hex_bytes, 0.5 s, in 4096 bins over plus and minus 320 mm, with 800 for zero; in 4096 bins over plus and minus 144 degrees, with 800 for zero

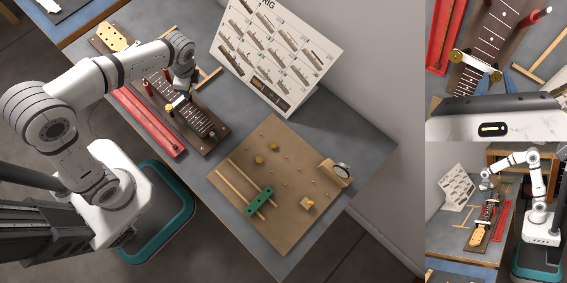R -99 801 450, 0 100 0, 19 0 98, 32. Camera 891, -2 95 31, 100 2 0

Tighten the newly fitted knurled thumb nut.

7FF800801801802892FF9
